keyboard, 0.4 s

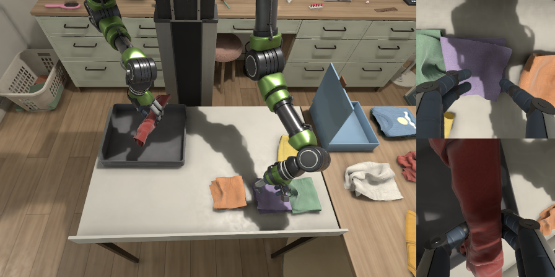R -185 736 581, 30 95 -10, 91 -32 -28, 15, tips 0 -20 146, 12 13 147, -12 11 148. L 246 804 316, 0 100 -2, -100 0 -3, 43, tips 0 31 146, 12 -30 147, -12 -30 147. Base. Camera 868, 3 83 55, 100 -3 0

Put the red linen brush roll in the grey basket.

R> a22 f12 i1 q10 j5 x15
